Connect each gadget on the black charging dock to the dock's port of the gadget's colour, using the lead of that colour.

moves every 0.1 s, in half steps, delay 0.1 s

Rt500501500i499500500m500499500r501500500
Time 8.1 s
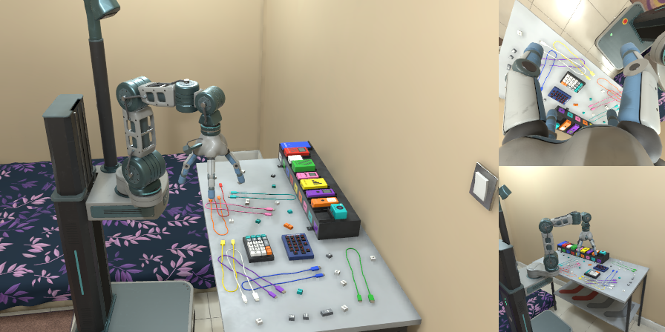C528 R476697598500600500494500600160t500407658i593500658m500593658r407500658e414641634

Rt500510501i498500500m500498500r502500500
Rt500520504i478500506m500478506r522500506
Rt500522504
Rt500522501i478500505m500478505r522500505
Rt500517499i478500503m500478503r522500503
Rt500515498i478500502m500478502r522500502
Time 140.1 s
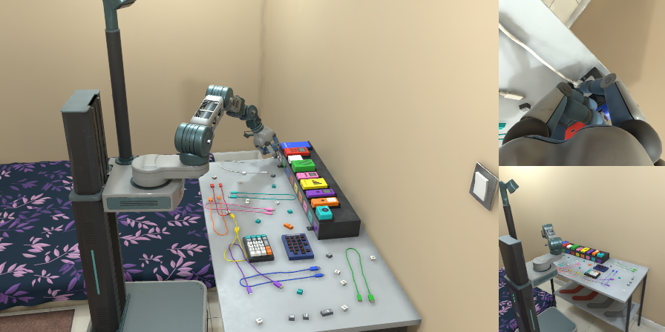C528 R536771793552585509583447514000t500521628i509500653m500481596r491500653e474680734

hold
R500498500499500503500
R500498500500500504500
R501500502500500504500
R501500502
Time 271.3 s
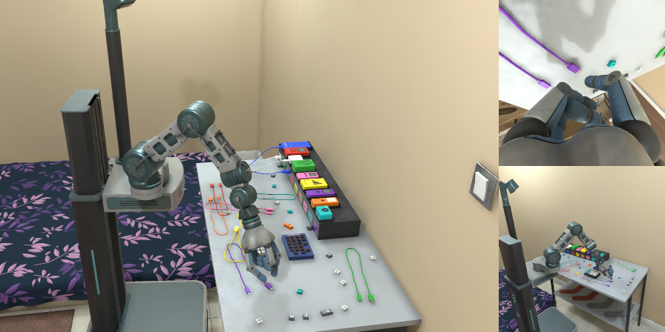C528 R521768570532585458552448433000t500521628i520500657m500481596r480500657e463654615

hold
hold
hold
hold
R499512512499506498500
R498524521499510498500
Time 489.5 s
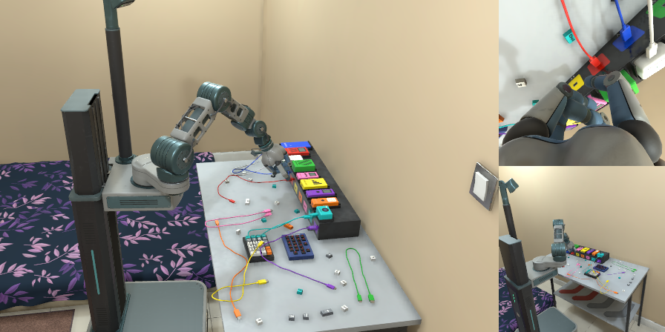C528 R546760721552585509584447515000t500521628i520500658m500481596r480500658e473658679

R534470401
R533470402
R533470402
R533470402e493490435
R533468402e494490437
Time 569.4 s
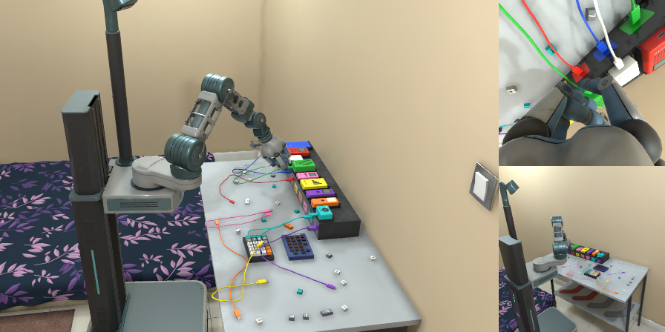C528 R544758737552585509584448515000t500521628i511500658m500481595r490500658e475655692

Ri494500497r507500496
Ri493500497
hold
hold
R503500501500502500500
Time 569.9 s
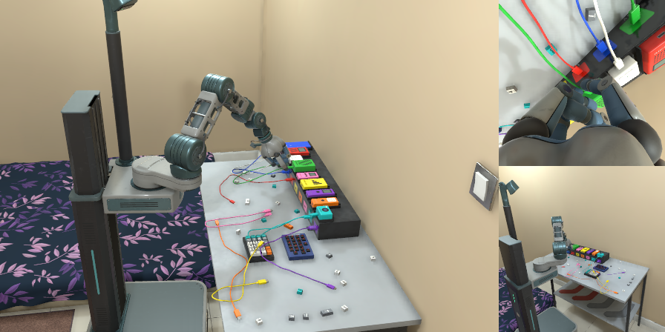C528 R544758737552585509584448515000t500521628i510500658m500481595r490500658e475655692

R507500501
R510500502
R512498501
R513498501
R515500500
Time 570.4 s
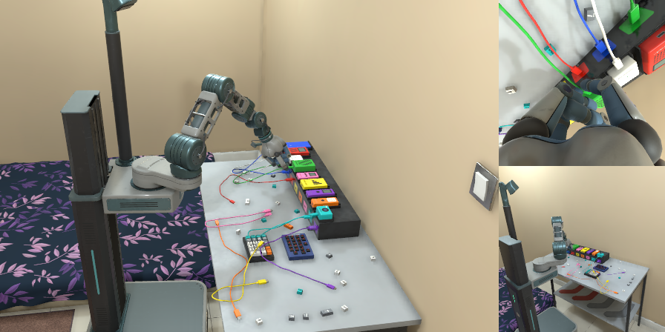C528 R544758738551586508584448515000t500521628i510500658m500481595r490500658e476655692

R513500501i499500500r501500500
Rr502500500
Ri499500499r503500500
Rr504500499
Ri498500498r505500498
R506500499i496500498r506500498
R502500499
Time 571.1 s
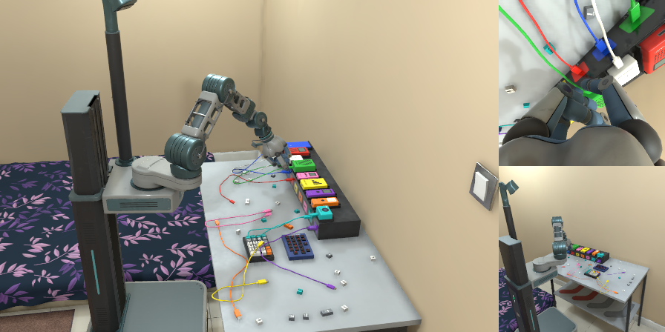C528 R545758738551586508584448514000t500521628i511500658m500481595r490500658e476655692

R500500500
hold
hold
Ri509500500r491500500
hold
hold
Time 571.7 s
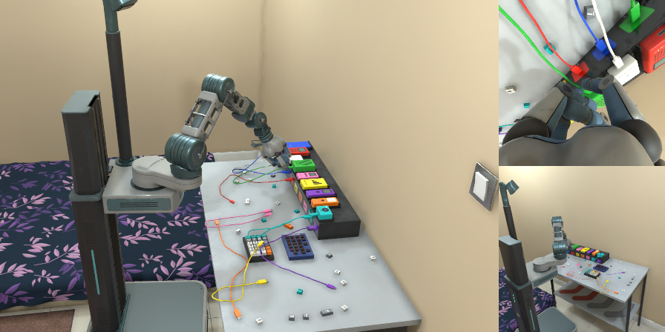C528 R545758738552585509584448514000t500521628i516500658m500481595r486500658e476655692

Ri506500500r491500500
Ri501500500r496500500
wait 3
Rr501500500
Rr501500500
Rr501500500
Rr500500499
R500496500
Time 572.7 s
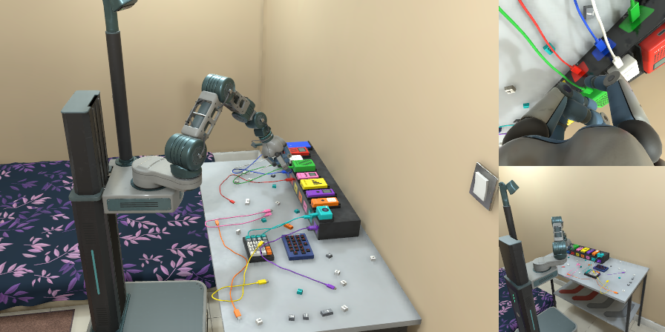C528 R545758738552585509584448514000t500521628i520500658m500481595r480500658e476655692

R492478497
R480460496
R459456488500504500500
R440466483500506500500e455474472
R424476477499508498500
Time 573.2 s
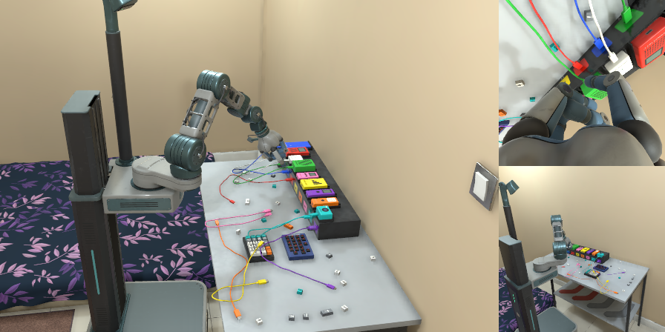C528 R537750736552585508584447512000t500521628i520500658m500481595r480500657e469650687

R417484472499508498500
R416494470500512500500
R419502466500518500500
R424508462500534500500
R428512462498550501500
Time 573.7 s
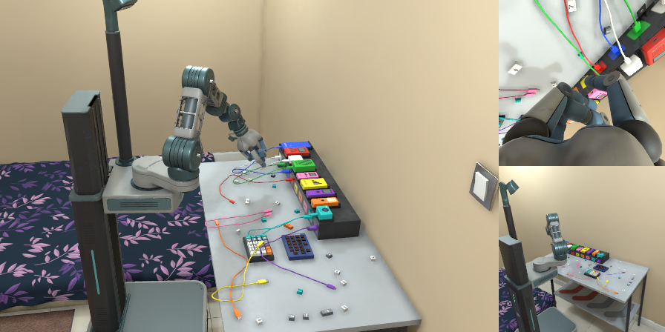C528 R515748727554584500584446498000t500521628i520500658m500481595r480500657e457644683

R434518462498560501500
R438524460498562501500
R442528458501562502500
R447532460500558500500
R452536462498548501500
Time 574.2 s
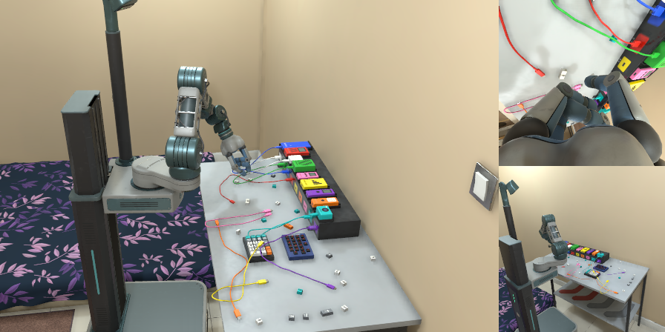C528 R499754715546585473571447455000t500521628i520500658m500481595r480500657e452648690

R456540465499536503500
R461544467501530502500
R465546467500528500500
R471542474498526501500
R476532480499520503500
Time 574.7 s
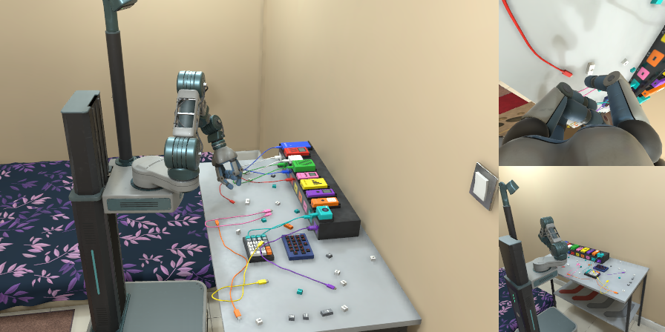C528 R489766706536584460556446437000t500521628i520500658m500481595r480500657e451654695

R488518488501510502500
R496506495
hold
hold
hold
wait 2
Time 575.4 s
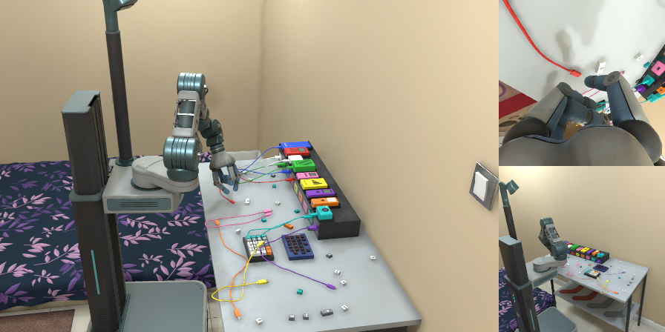C528 R487768705533585459553447434000t500521628i520500658m500481595r480500657e451655695

R500520496500498500500
R501536493500494500500
R501538493500494500500
R500530496500494500500
R499524498
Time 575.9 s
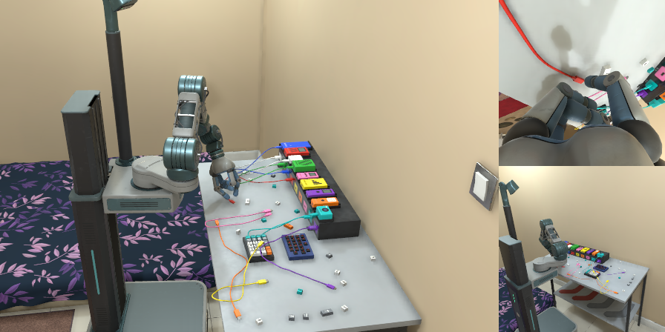C528 R487775703535585460556447436000t500521628i520500658m500481595r480500657e451659698

R500518500
R500510500
R500504500
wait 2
Ri491500500r508500500
Ri481500491r519500491
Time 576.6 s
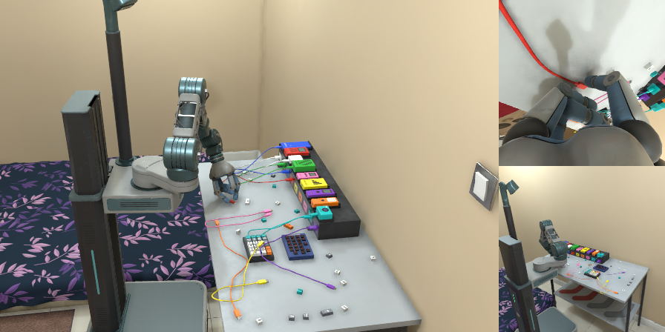C528 R487778704535585460556447437000t500521628i520500658m500481595r480500657e451660700

Ri481500490r519500490
Ri482500489r518500489
Ri483500488r517500488
Ri483500488r517500488
hold
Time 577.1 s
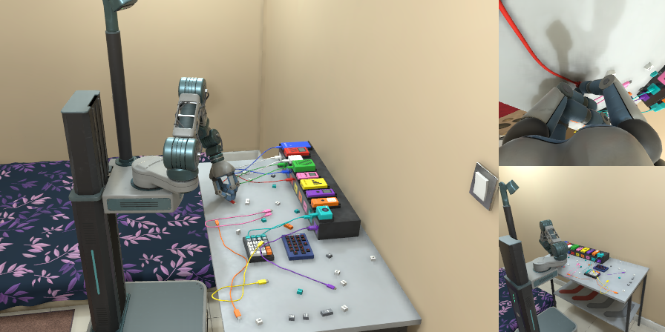C528 R487778703535585460556447436000t500521628i507500653m500481595r493500652e451660699

hold
hold
R500486500
R500474500e501480493
R500480500e503480497
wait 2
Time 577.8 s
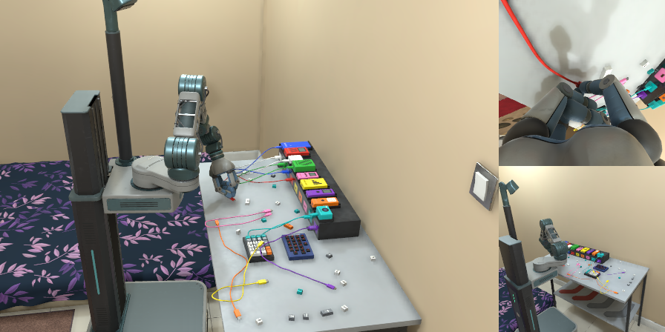C528 R487774704535585460556447437000t500521628i507500653m500481595r493500652e452657698

hold
hold
hold
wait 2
R515494509500492500500
R532490516500484500500
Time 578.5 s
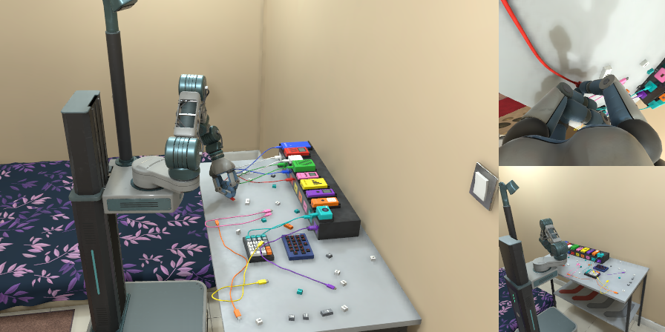C528 R488774704536585461557447438000t500521628i507500653m500481595r493500652e452657699

R540490515501484502500
R541492508501486502500
R540494497502488499500
R540498491499490498500
R535500491499492498500
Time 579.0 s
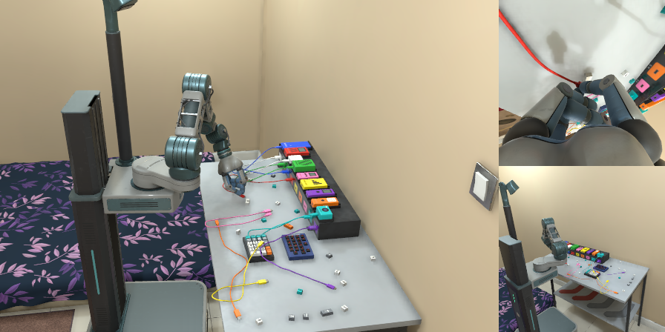C528 R499772705540585466565447445000t500521628i507500653m500481595r493500652e457656697

R529500491500494500500
R517500494
R505500498
hold
hold
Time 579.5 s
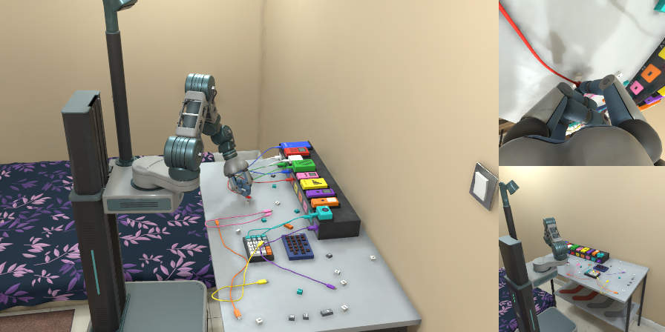C528 R503772704541585467566447447000t500521628i507500653m500481595r493500652e459656697

hold
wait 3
R501492502500508500500
R501484502502516499500
R501494502502514499500
R501508502
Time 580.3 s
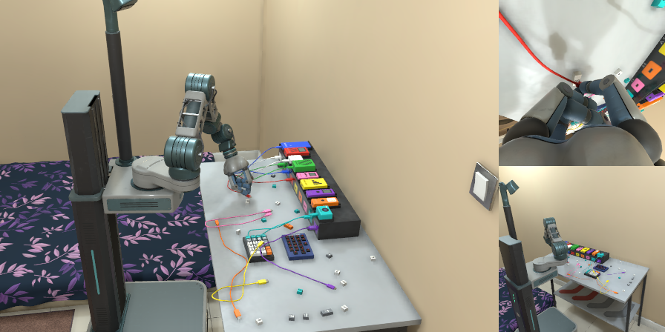C528 R503770705539585465562448442000t500521628i507500653m500481595r493500652e459656696

R501516502498502501500
R500516500
R500516500
R500516500
R500510500
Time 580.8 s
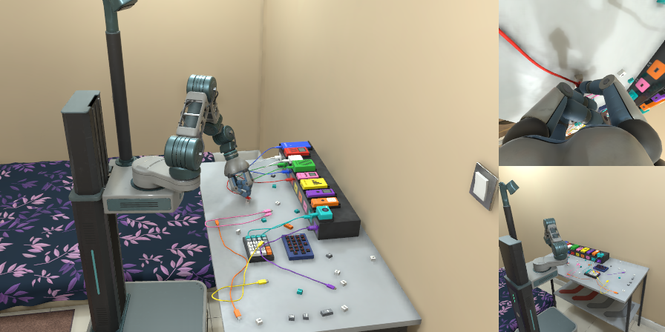C528 R503775705538585463561447441000t500521628i507500653m500481595r493500652e460659699

hold
hold
hold
hold
Ri513500504r487500505
hold
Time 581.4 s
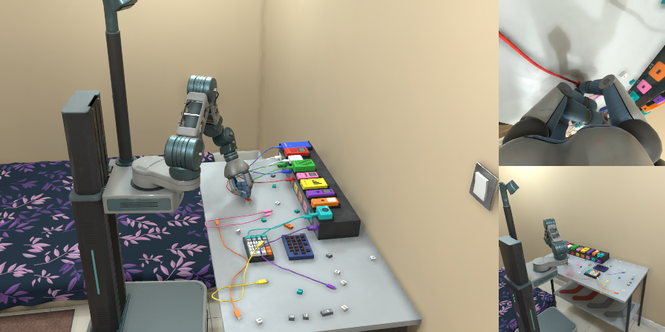C528 R503775705538585463561447441000t500521628i507500653m500481595r492500652e460659699

hold
Rr493500503
hold
hold
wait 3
R500478500
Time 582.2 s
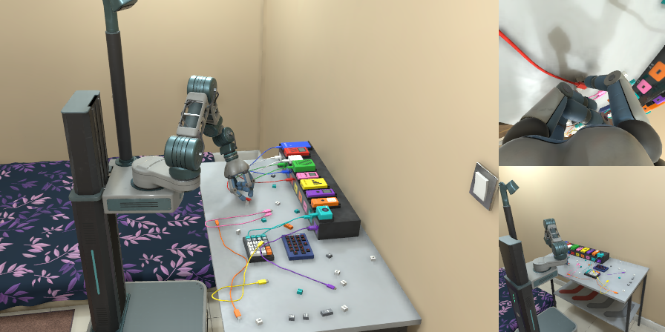C528 R503775705538585463561447441000t500521628i520500657m500481595r480500658e460659699

R498458505
R490454526504492505500
R485464550508484507500
R480476573510480513500
R476488588511476515500
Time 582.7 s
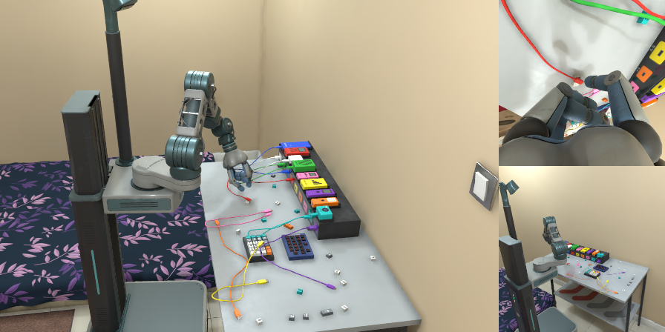C528 R500766714536589472570454445000t500521628i520500657m500481595r480500658e458652695

R472496594512474517500
R472500594512474517500
R476502588510476517500
R478504578507478516500e507516521
R483506560506484513500
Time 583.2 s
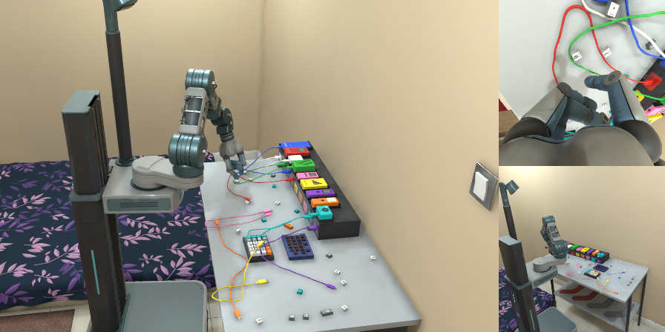C528 R493766739527595487586470459000t500521628i520500657m500481595r480500658e459653700

R488506541506488508500
R495504522
hold
hold
hold
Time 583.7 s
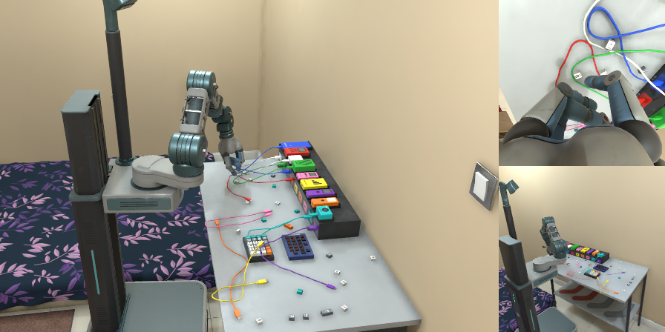C528 R491767744524597490589474463000t500521628i520500657m500481595r480500658e460654702

R500500500
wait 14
R499502498500482500500
R499504498499462498500
R500506496498450496500
R500506496500444496500
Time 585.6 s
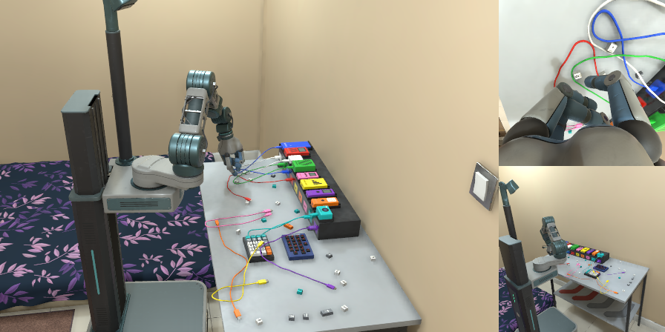C528 R491767744526596494593473475000t500521628i520500657m500481595r480500658e459654701

R500506496500444496500
R500504496500444496500
R500506496500444496500
R501506497502444495500
R500506496503444497500
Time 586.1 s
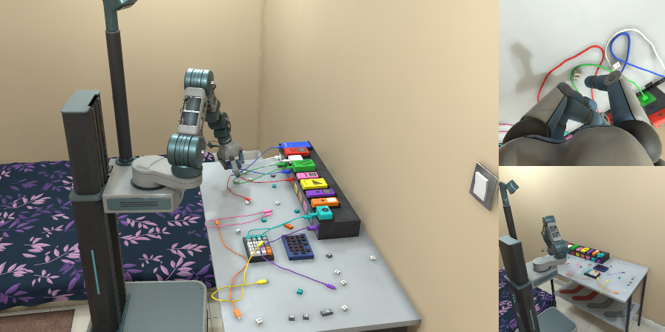C528 R492769744530595510590469529000t500521628i520500657m500481595r480500658e458651695

R502506495501446497500
R503506497501458497500
R502508499502472499500
R499514498502486499500
R499520498
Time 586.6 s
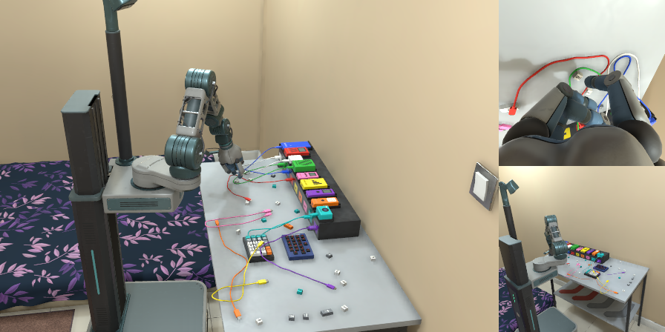C528 R492771743526594522572466560000t500521628i520500657m500481595r480500658e460650692

R500522500
R502522499500500500500
R500520500e501518506
R500518500e501516506
R500510500
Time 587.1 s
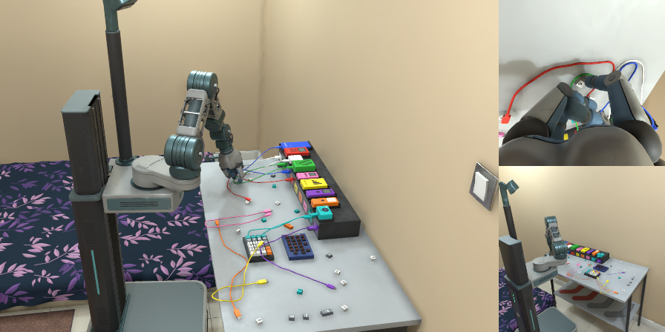C528 R492777743526594522572466561000t500521628i520500657m500481595r480500658e461654695

hold
hold
hold
hold
Ri494500501r506500500
hold
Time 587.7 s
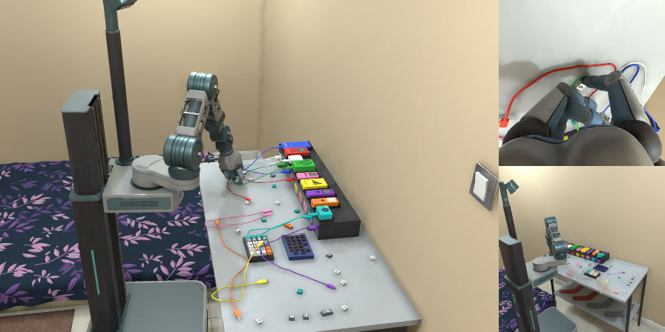C528 R492778743526594522572466561000t500521628i519500657m500481595r481500658e461654695

hold
hold
Ri497500499r502500500
Ri496500498r504500499
Ri494500497r505500498
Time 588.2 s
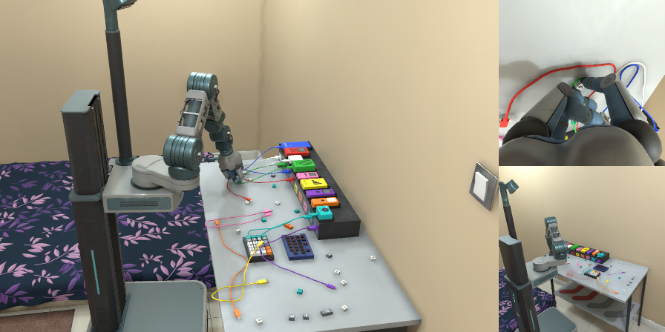C528 R492778743526594522572466561000t500521628i515500658m500481595r485500658e461654695

Ri493500497r506500498
Ri492500496r506500497
Ri492500496
Ri491500496r507500496
hold
R500498500
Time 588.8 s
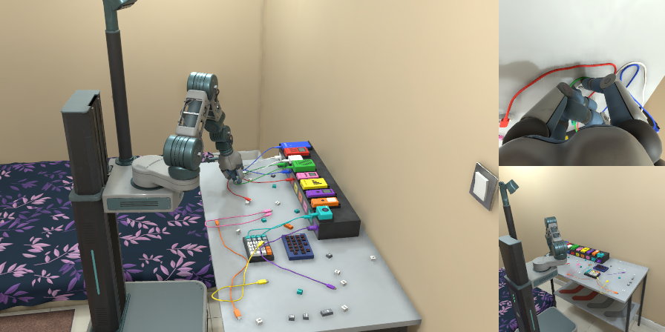C528 R492778743526594522572466561000t500521628i514500657m500481595r486500658e461654695

R500490500
R500480500
R498476501
R496478502500506500500
R487484506500522500500
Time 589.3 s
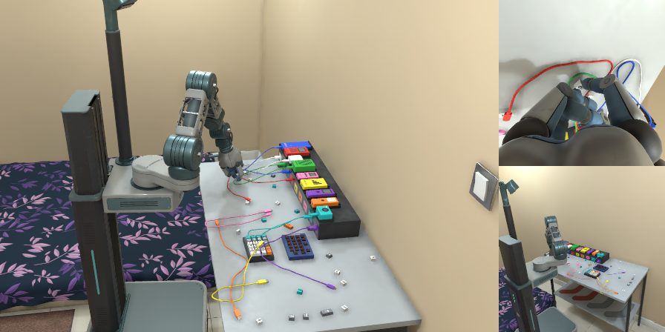C528 R492773743526594522573466559000t500521628i513500657m500481595r486500658e460651693

R478492510498540501500
R472498515500552500500
R469500514500556500500
R467500515500556500500
R468500517499556498500
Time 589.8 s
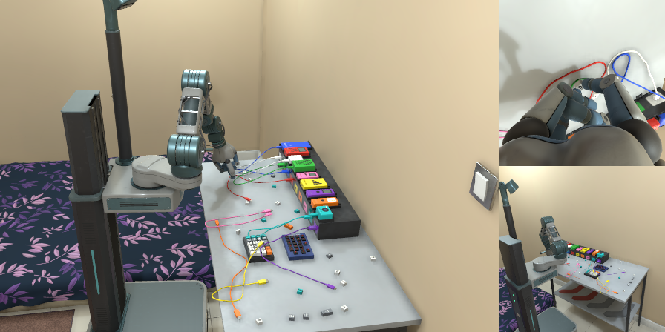C528 R484772746533594508592466522000t500521628i513500657m500481595r486500658e453653700

R470500516499556498500
R469500514498558501500
R469500514498558501500
R472502515500556500500
R472502515500556500500
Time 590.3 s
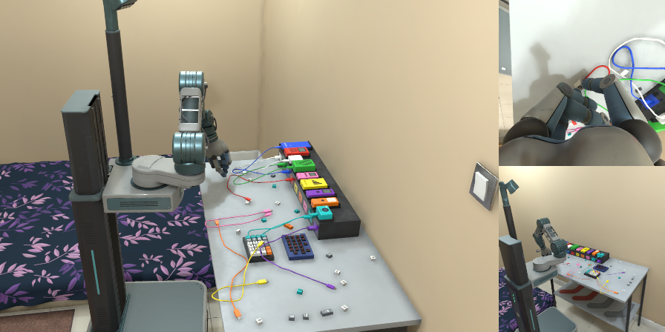C528 R476772750532594490590466473000t500521628i513500657m500481595r486500658e450658709

R472500515500556500500
R472500515500556500500e498528525
R472500515500556500500
R474500512500554500500
R479502512500546500500
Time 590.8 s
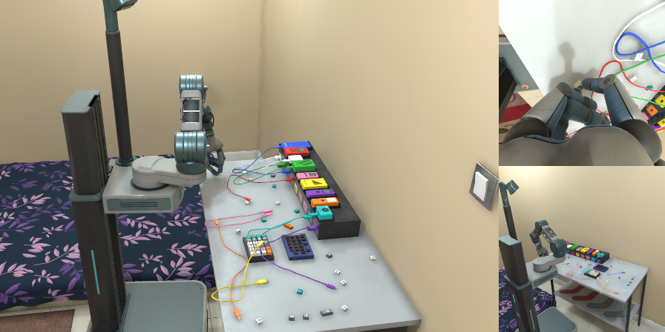C528 R469772753524594475565466432000t500521628i513500657m500481595r486500658e449664716

R485508507500528500500
R493512503500512500500
R497516499
R500518500
R500516500
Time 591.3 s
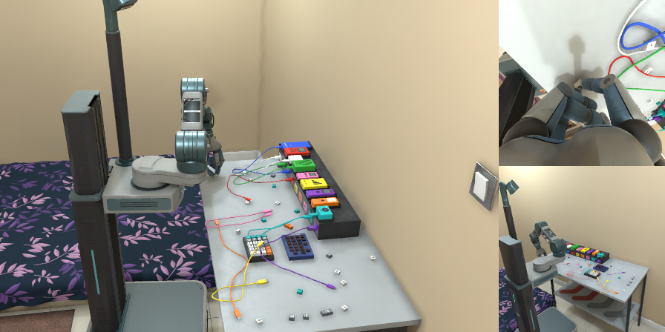C528 R466776754520594472555465424000t500521628i513500657m500481595r486500658e450667719

R500514500
R500510500
hold
hold
Ri508500500r493500500
Rr492500500
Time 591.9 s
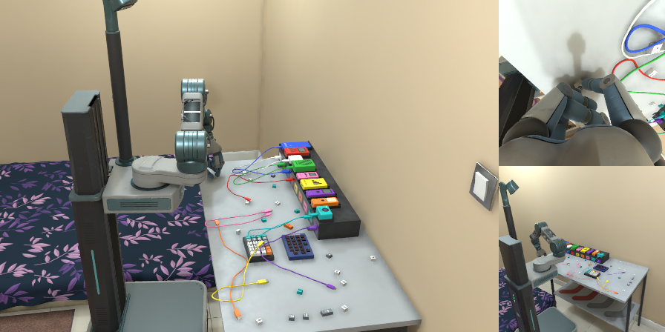C528 R466778754520594472556466424000t500521628i513500657m500481595r486500658e450668720

Ri508500500r492500500
Ri508500500r493500500
Ri504500500r498500500
Ri501500500
Rr501500500
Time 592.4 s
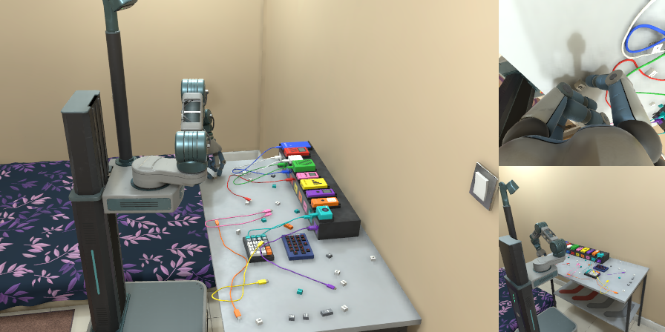C528 R466778754520594472556466424000t500521628i523500657m500481595r477500658e450668719

Rr501500500
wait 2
R500484500
R499470503
R499460503
R499458503
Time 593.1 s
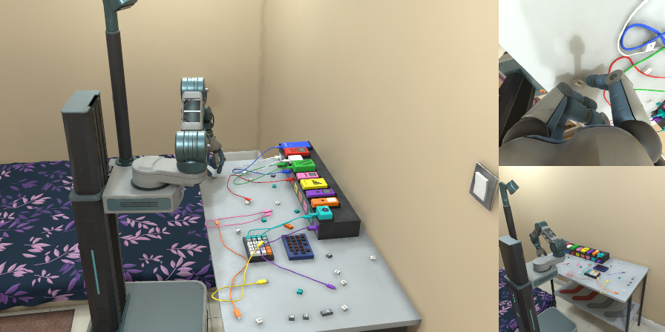C528 R466772754520594472556466424000t500521628i522500657m500481595r478500658e450665718

R498464501
R498474501
R498486501
hold
hold
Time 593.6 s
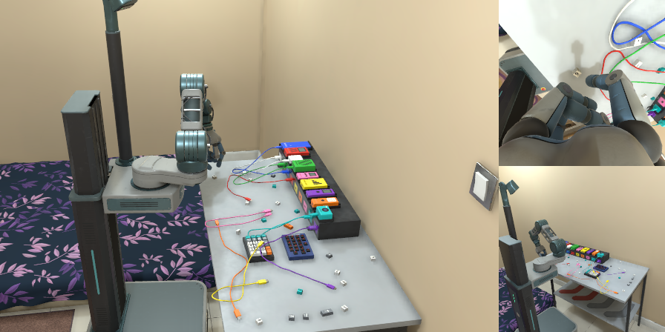C528 R466766755520594472556466424000t500521628i522500657m500481595r478500658e449662716

R500500500
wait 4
R508496499501486502500
R516492497501470502500
R524488496503456501500
R528488494503448501500
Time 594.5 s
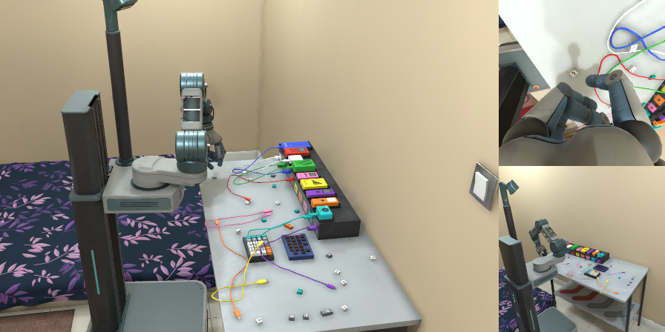C528 R469765754524594477570467436000t500521628i522500657m500481595r478500658e449659714

R532486492503446501500
R532486492501446502500
R532488492501444502500
R532492494501444502500
R533494491501446502500
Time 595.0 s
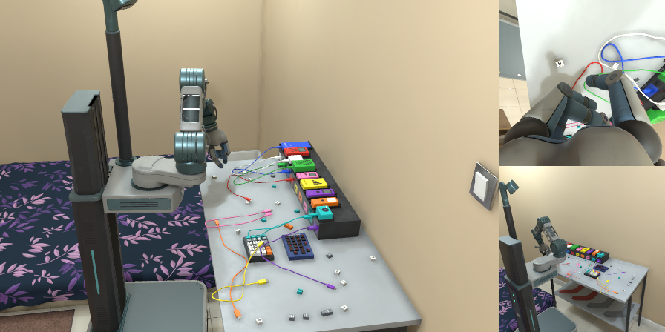C528 R478762753530595493593469478000t500521628i522500657m500481595r478500658e451653705

R536496492501446502500
R540498491501444502500
R546500490501444502500
R551504490501446502500
R552510488499444503500e530504469
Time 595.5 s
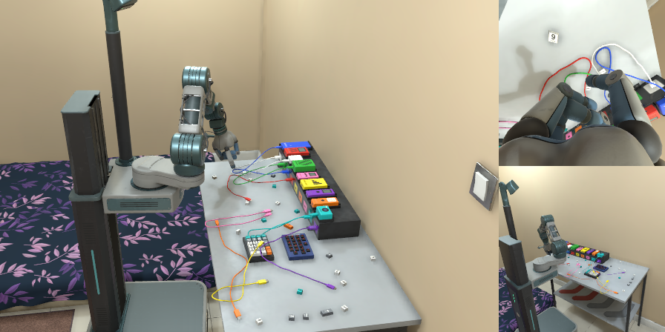C528 R489762751528596508592471526000t500521628i522500657m500481595r478500658e457649697

R553512487499444503500
R552512488499444503500
R552514490499444503500
R551514490499446503500
R543510489499454503500
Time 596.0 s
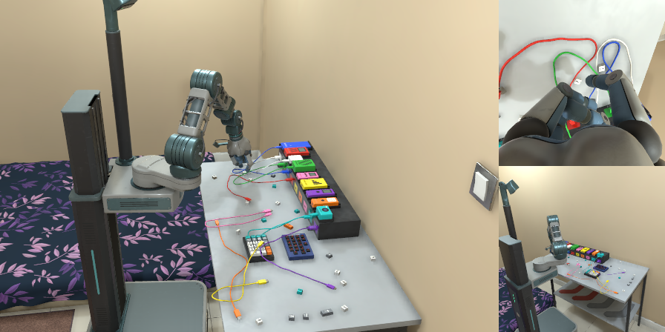C528 R502766748519596519568474568000t500521628i522500657m500481595r478500658e467651691

R532506494500466500500
R519504498500480500500
hold
R500500500
hold
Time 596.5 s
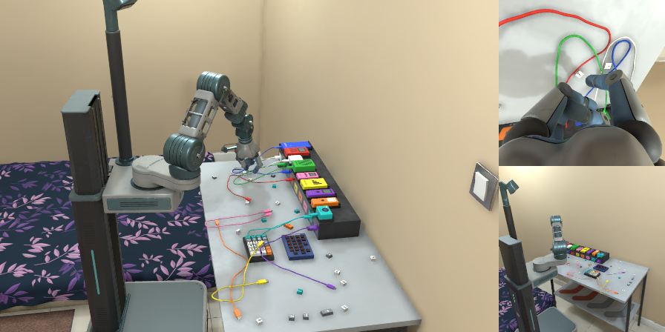C528 R507767748514597522556474579000t500521628i522500657m500481595r478500658e471652690

hold
hold
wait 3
R500516504505504496500
R501530506507508492500
R500532504
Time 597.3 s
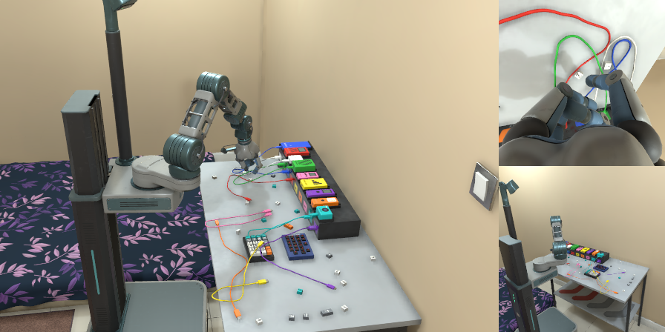C528 R507770749518596524557470576000t500521628i522500657m500481595r478500658e471654691

R501526502
R500522500502500499500
R500522500
R500522500
R500520500
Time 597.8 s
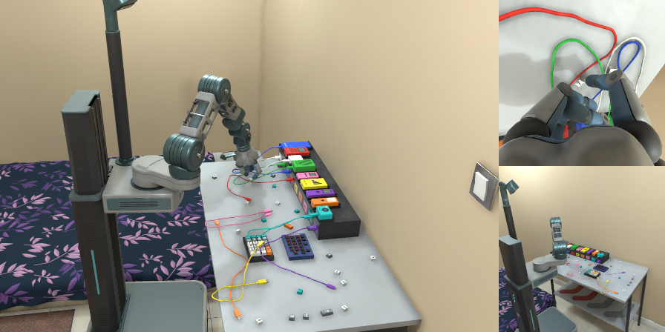C528 R507776749519595525558469576000t500521628i522500657m500481595r478500658e472657694

R500512500
hold
hold
Ri491500500r509500500
hold
hold
